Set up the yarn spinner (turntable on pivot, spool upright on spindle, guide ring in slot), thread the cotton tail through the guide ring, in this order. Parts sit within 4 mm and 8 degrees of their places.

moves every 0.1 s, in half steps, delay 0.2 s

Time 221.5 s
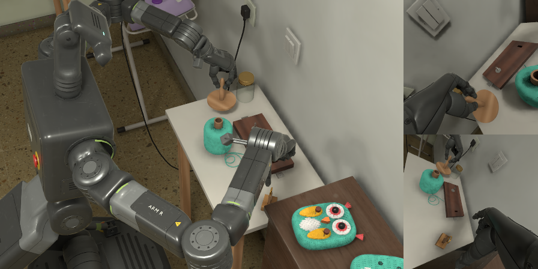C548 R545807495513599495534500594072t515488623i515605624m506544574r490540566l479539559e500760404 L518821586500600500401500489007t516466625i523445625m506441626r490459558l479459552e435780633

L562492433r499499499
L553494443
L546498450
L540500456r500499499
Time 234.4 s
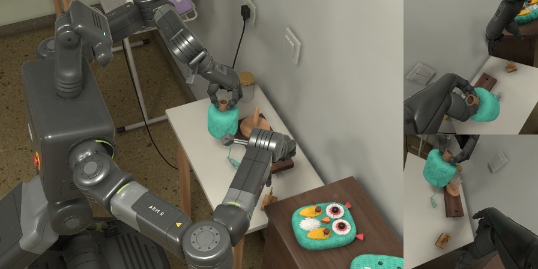C548 R545807495513599496534500594072t515488623i515605624m506544574r490540566l479539559e500760404 L514790538499600500400499504018t515471624i524439626m506436625r491459557l479459551e463761610

L514400446498518500500r500498499e522446446
L512400445498518500500e519446443
L512400445500518500500e516444438
L512402445500520498500e512444437
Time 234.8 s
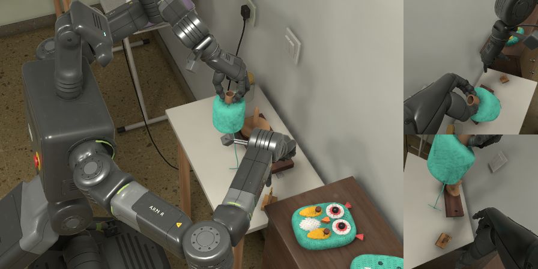C548 R545807495513599496534500594072t515488623i515605624m506544574r490540566l479539559e500760404 L517771527499600500401499517018t515471624i524439625m506436625r490457556l478458551e467750599

L514414454498518500500e506452444
L516434471498516500500e504470458
L519484513e502504499
L524532551e499536535
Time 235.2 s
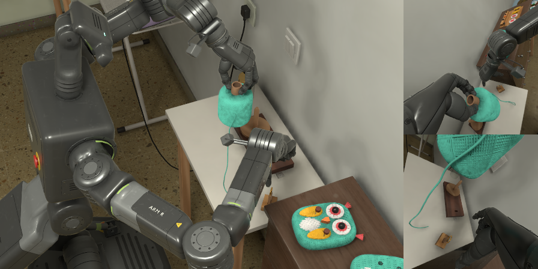C548 R545807495513599496534500594072t515488623i515605624m506544574r490540566l479539559e500760404 L520753516499600500405499530018t515471624i524439625m506436625r490457556l478458551e469741587

L527558575e494548556
L526564579
L525564574
L525562572
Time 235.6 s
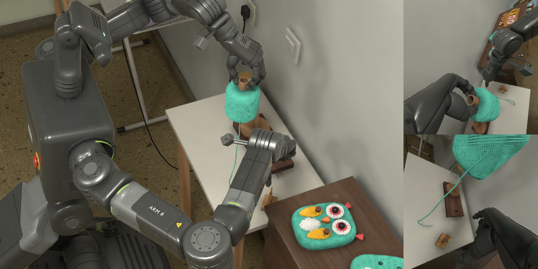C548 R545807495513599495534500594072t515488623i515605624m506544574r490540566l479539559e500760404 L526760526499600500405500532018t515471624i524439625m506436625r490457556l478458551e468749597

L525562572
L525562574
L525562574t503485496m499507497
L525562574
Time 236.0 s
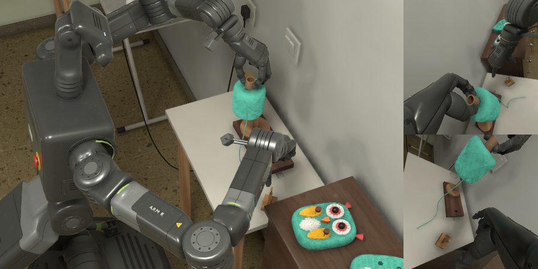C548 R545807495513599496534500594072t515488623i515605624m506544574r490540566l479539559e500760403 L531773540500600500405500532018t515471624i524439625m506436625r490457556l478458551e465760607

L524556570
L523550566500500498500
L520542559e482524522
L516536551e485518517
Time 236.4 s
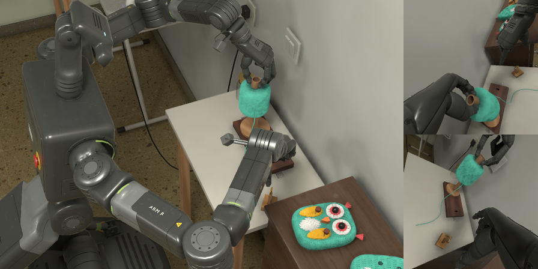C548 R545807495513599496534500594072t515488623i515605624m506544574r490540566l479539559e500760403 L537786555499600500405500532018t516471624i524439625m506437625r490457556l478458551e460769613

L509518531
L503506513
hold
L498496501
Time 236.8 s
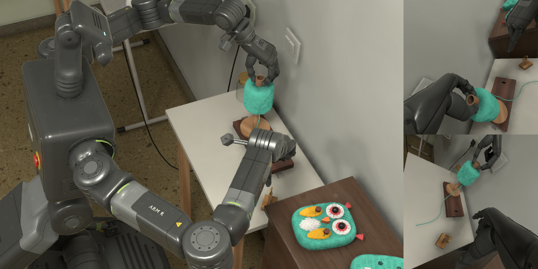C548 R545807495513599496534500594072t515488623i515605624m506544574r490540566l479539559e500760403 L540793563500600500405500532018t516471624i524439625m506437625r490457556l478458551e458771616

hold
hold
Lt500485496
hold
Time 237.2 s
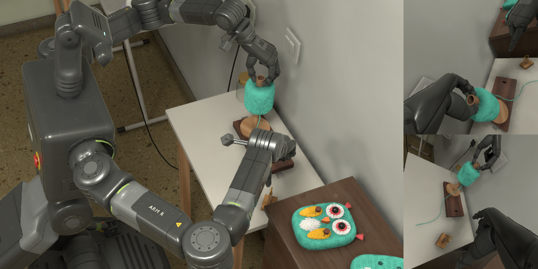C548 R545807495513599496534500594072t515488623i515605624m506544574r490540566l479539559e500760403 L540793564500600500405500532018t516471624i524439625m506437625r490457556l478458551e458772616

L496494501
hold
hold
hold
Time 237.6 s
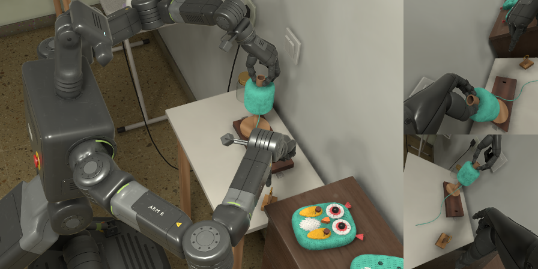C548 R545807495513599496534500594072t515488623i515605624m506544574r490540566l479539559e500760403 L540793564500600500405500532018t515471624i524439625m506437625r490457556l478458551e458771616

hold
hold
hold
hold
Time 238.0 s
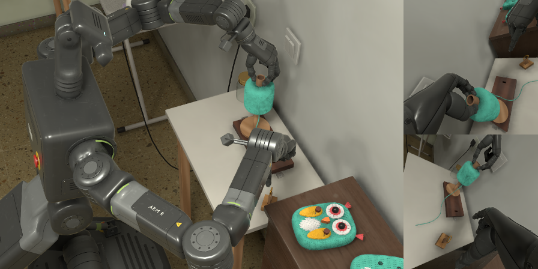C548 R545807495513599496534500594072t515488623i515605624m506544574r490540566l479539559e500760403 L540793564500600500405500532018t515471624i524439625m506437625r490457556l478458551e458771616

hold
hold
hold
hold
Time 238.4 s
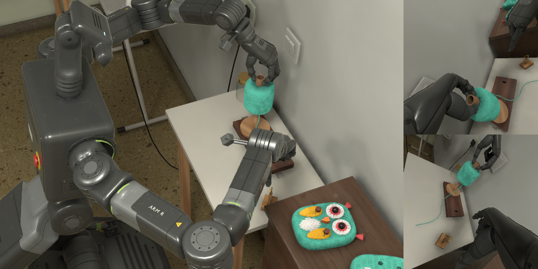C548 R545807495513599496534500594072t515488623i515605624m506544574r490540566l479539559e500760403 L540793564500600500405500532018t515471624i524439625m506437625r490457556l478458551e458771616

hold
hold
hold
hold
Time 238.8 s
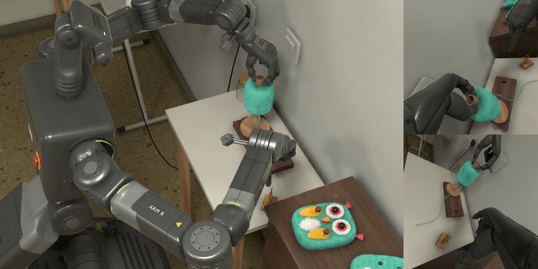C548 R545807495513599496534500594072t515488623i515605624m506544574r490540566l479539559e500760403 L540793564500600500405500532018t515471624i524439625m506437625r490457556l478458551e458771616

hold
hold
hold
hold
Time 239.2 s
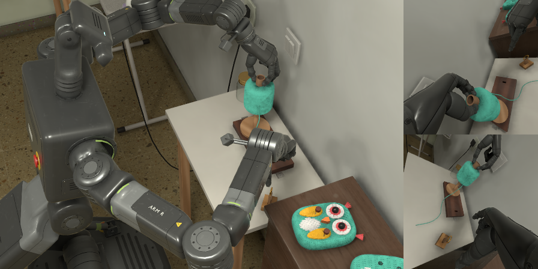C548 R545807495513599496534500594072t515488623i515605624m506544574r490540566l479539559e500760403 L540793564500600500405500532018t515471624i524439625m506437625r490457556l478458551e458771616

hold
hold
hold
hold
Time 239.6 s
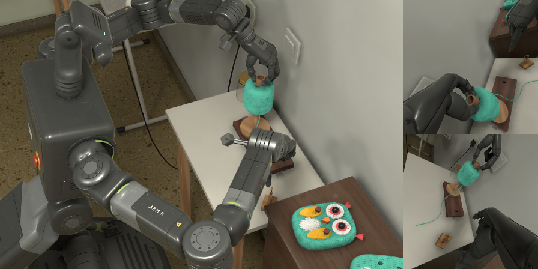C548 R545807495513599496534500594072t515488623i515605624m506544574r490540566l479539559e500760403 L540793564500600500405500532018t515471624i524439625m506437625r490457556l478458551e458771616

hold
hold
Lt502485496i498509497m501507497
hold
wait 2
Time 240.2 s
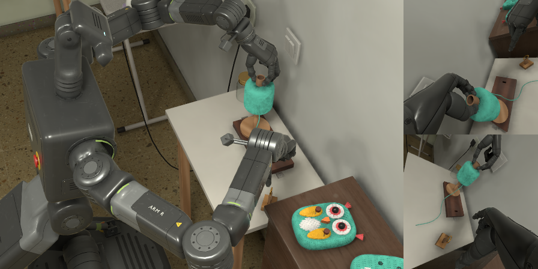C548 R545807495513599496534500594072t515488623i515605624m506544574r490540566l479539559e500760403 L540793564500600500405500532018t515471624i524439625m506437625r490457556l478458551e458771616

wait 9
Rt500505502i500489502 L496508501502500500500
Rt500511502i500483502 L495522503504500499500
Rt500511501i500484501 L495542503504500499500
Rt500512500i500489500 L498554501
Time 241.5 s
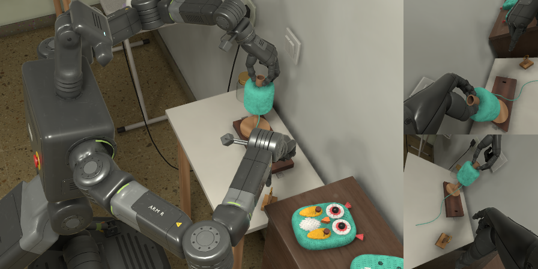C548 R545807495513599496534500594066t515490624i515599625m506544574r490540566l479539559e500760403 L540794564500600501405500532018t515471624i524439625m507437625r490457556l478458551e458773616

Rt500510500i500489500 L496570501
Rt500511500i500488500 L498574501
Rt500511500i500489500 L498566501
Rt500510500i500489500 L498552500t501488497i499506498m500505498e496522501
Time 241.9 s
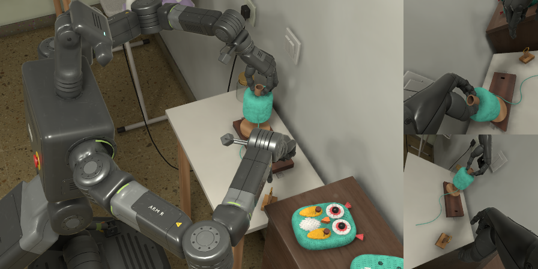C548 R545807495513599496534500594043t515505625i515582626m506544574r490540566l479539559e500760403 L540807564500600503405499532018t515471624i524439625m507437625r490457556l478458551e456780617

Rt500510500i500494500 L496532499500500500500t500496499i500502499m500502499
Rt500509500i500495500 L496512501t500501500i500499500m500499500
Rt500506500i500498500 L498500501t500501500i500499500m500499500
Rt500508498i501488497m500500499r500500499l500500499 L498500501t500502500i500498500m500498500
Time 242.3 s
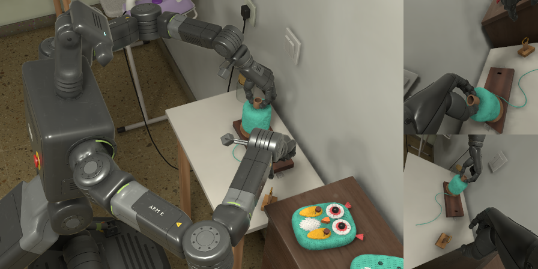C548 R545807495513599496534500594024t515518625i515570626m506543574r490540566l479539559e500760403 L540817564500600503405499532020t515472625i524438625m507436625r490457556l478458551e455783618

Rt500501500i500499500m500500501r499500500l500500501 Lt500502500i500498500m500498500
Rt500504499i500497499m500500501r499500500l500500501 Lt500505500i500493500m500494500r500501501l500501501
Rt501512498i501492498m500500498r500500498l500500499 L498494501t500506500i499490500m500491500r500501502
Rt500501500i500503500m500500499r501500500l501500500 L498484501m499494500r500502506l501502505
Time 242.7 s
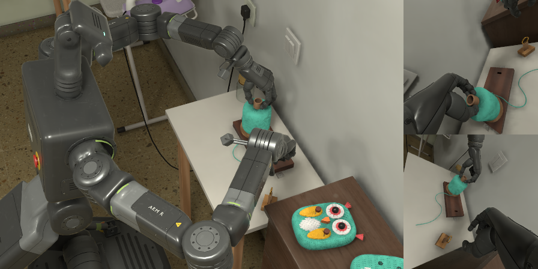C548 R545807495513599496534500594015t515524624i516565625m506543574r490540566l479539560e500760403 L540817564500600503405499532024t515474625i524436625m507434625r490457556l478458551e455783618

Ri499506501m500500501 L498452501i500496500r500501504l500501503
Rm500500502r500500501l500500501 L494426500500498500500i500499500r500501507l501502504
Ri499503501m500500501 L470436503500486500500r500501505l500501504
L446470503500474500500
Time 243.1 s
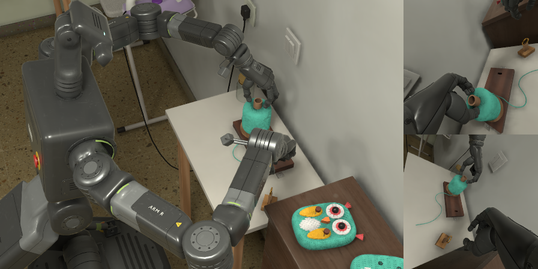C548 R545807495513599496534500594014t515527624i516567625m506543574r490540566l479539560e500760403 L540811564500600503405499532038t515479625i524427625m506427625r490459561l478460555e456780617

L432490508500466500500l500500503
L430492507498464500500r500500501
L433492506498464500500e476490523
R498504500t500498501i500502500 L431492503498464500500
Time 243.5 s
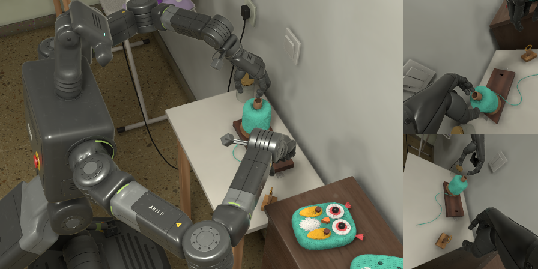C548 R545807495513599496534500594016t515525624i515569626m506543575r490540566l478539560e500760403 L530805565500600502401500514038t515480625i524427625m506427625r490460565l478461559e451778622

R498542500t500495501i500505500 L433492506500466500500
R496582501t500495500 L433492506500466502500
R496598501 L433492506500464502500
R498590500 L433490506498464500500
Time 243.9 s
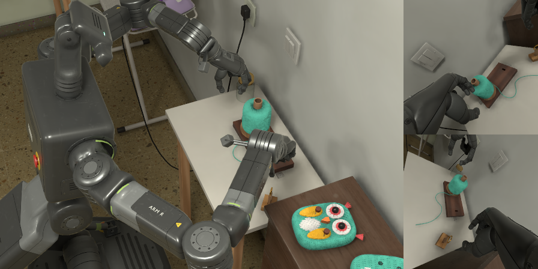C548 R545813495513599495534500594021t515522625i515572626m506543575r490540566l478539560e500763403 L516804566501600501401501490038t515480625i524427625m506427625r490460566l478461560e447776626

R500578500 L431490505500464500500e495482505
R500566500t500504500i500496500 L431492505500466502500e492462506
R500554500t500505499i500495499m500500499 L433492504500466502500e492450506
R500542500t501515497i501486497m500500497r500500498l501500498 L439494503498468501500e493452504
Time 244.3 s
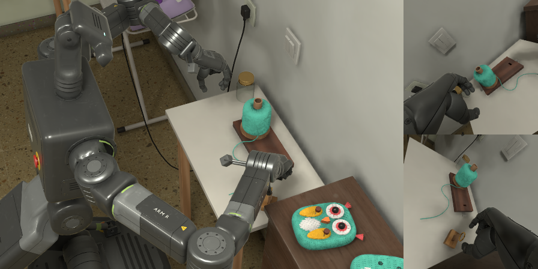C548 R545831495513599496534500594024t515520624i515573626m506543575r490540566l478539560e501769404 L503803567500600501406501465038t515480625i524427625m506427625r490460566l478461560e445773627

R500524500t500502500i500497500m499500500r500501500l501500500 L460496502500478502500e498466501
R498510500t501508499i501491498m500500499r500500499l500500498 L481498503e498476500
Rt499494501i499506501m500500502r500500501l500500501 L494496500500498500500
L496498501
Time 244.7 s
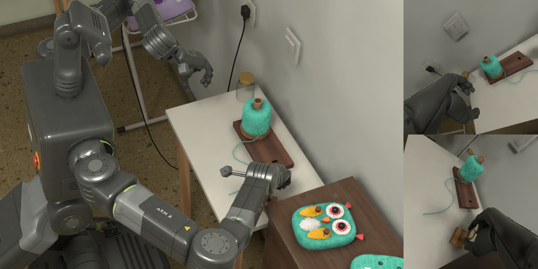C548 R546838495513599496534500594010t515529623i516565625m506543573r490540565l479539559e502770405 L493802567500600500414500448038t515480625i524427625m506427625r490460566l478461560e444765628

hold
Rt500498501
R498498501
hold
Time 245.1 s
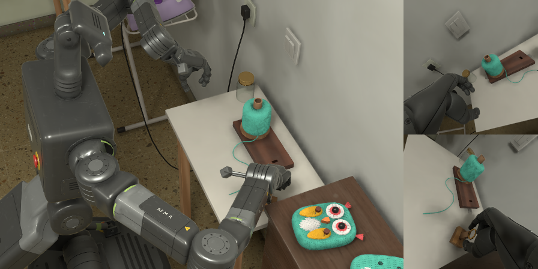C548 R546838495513599496534500594017t515524624i515569625m506543575r490540566l479539560e502771405 L493802567500600500414500448038t515480625i524427625m506427625r490460566l478461560e444765628

hold
L500498500
hold
hold
hold
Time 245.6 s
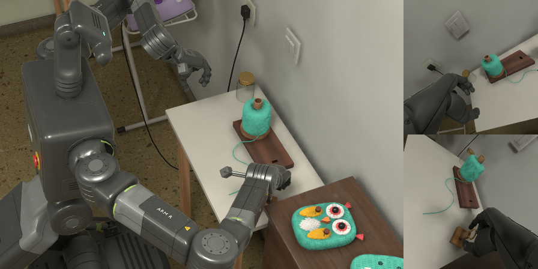C548 R546839495513599496534500594017t515524625i515569625m506543575r490540566l479539560e502771405 L493802567500600500414500448038t515480625i524427625m506427625r490460566l478461560e444765628

Lt500501500i500498500m500501500
Lt500508501i498490502m500509496
Lt500519501i495479501m499522479
Lt500527499i493473498m500528460
Lt501525497i494478496m500519456
Li496488497m501507472
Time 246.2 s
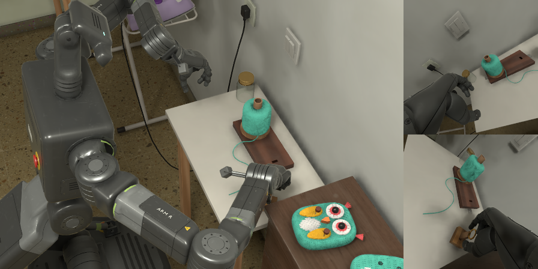C548 R546839495513599496534500594017t515524625i515569625m506543575r490540566l479539560e502771405 L493802567500600500414500448050t514492626i520411627m505444612r490460566l478461560e444765628

hold
Lm500500497
hold
Lm500500499
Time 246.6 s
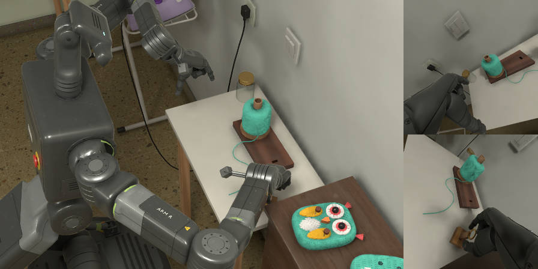C548 R546839495513599496534500594017t515524625i515569625m506543575r490540566l479539560e502771405 L493802567500600500414500448072t515512623i515394624m506457575r490460566l478461560e444765628

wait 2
R500500500t500506500i500497500 Lt500489502i500504502
R500502500i500496500 Lt500484502i500510502
Rt500506500i500496500 Lt500484498i500511501
Rt500505500i500496500 Lt500488492i500510500
Rt500505500i500496500 Lt500488485
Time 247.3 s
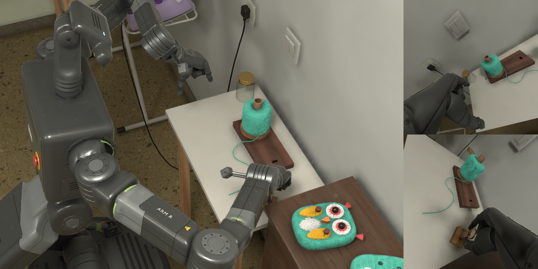C548 R546839495513599496534500594010t515530625i515566625m506543575r490540566l479539560e502771405 L493802567500600500414500448052t515498624i515404627m506457575r490460566l478461560e444765628

Rt500505500i500496500 Lt501490485i500508490
Rt500505500i500496500 Lt501490490i500511484
Rt500503499i500498499 Lt501488495i501511483
Rt501509497i501491498m500500498r500500498l500500498 Lt501489498i501510490
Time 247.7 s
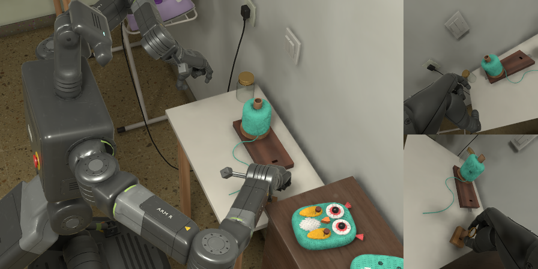C548 R546839495513599496534500594005t515534625i515563626m506543575r490540566l479539560e502771405 L493802567500600500414500448032t517484608i515418617m506457575r490460566l478461560e444765628

Rt502515494i503486495m500500497r500500497 Lt501489499i501510497
Rt502517494i503483494m500500497l501500497 Li501511500
Rt502517494i503483494m500500497r500500497 Lt500497500i501510500
R498496500m500500497r500500497l501501497 Lt500499500i501505500
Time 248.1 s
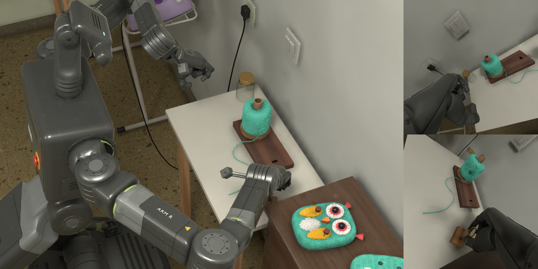C548 R546839495513599496534500594002t515535624i516562625m506543572r490540563l479539558e502771405 L493802567500600500414500448012t517471606i517430608m506457574r490460566l478461560e444765628

R498490500m500500497 Lt500503500i501503500
R498472501m500500497r500500497l500500498 Lt500501500i500502500
R497454503m500500497l500500498 Lt500501500i500501500
R499454512500508500500m500500497r500501497l500500498e504478507 Lt500498499i500503498m500500499r500500499l501500499
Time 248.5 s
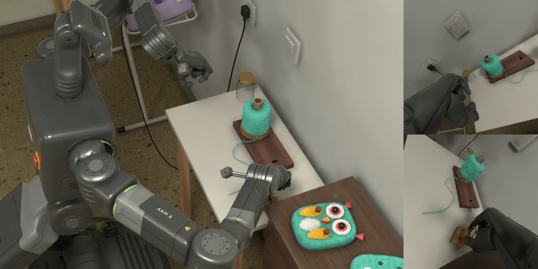C548 R546837495513599496534500594003t515535624i516562625m506544568r490540560l479540555e502770405 L493802567500600500414500448010t518471606i518436608m506457574r490460566l478461560e444765628

R503466521500516500500 Lt500498500i500501500m500499500r499500500l501500500
R505482536498526500500m500500497l500501498 L498500501t500498499i500502499m500499500r499500500
R507494545498534500500r499501498 Lt501496499i501505499m500500498r500500498l500499498
R508498551500538500500 Lt500500501i500499500m500500501r501500500l500499500
